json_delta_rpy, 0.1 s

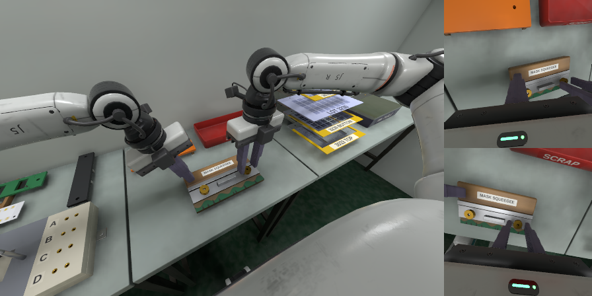R 364 -227 62, 0 0 -100, 9 -100 0, 37. L 414 -61 45, 1 -32 -95, 3 -95 32, 0. Base. Camera 144 -36 402, 65 -32 -69, -44 -90 0

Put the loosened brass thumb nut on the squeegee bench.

{"right": {"position": {"x": 0.1, "y": 0.0, "z": -1.7}, "rotation": {"roll": 0.0, "pitch": 0.0, "yaw": -12.0}}}
